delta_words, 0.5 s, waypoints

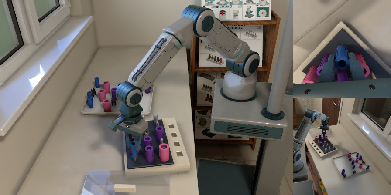R -80 720 815, 0 100 0, -82 0 57, 24. Base. Camera 841, -2 53 85, 100 5 0

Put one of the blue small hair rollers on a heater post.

R down 30 near 1 tipaway 0 close 6 B500500500
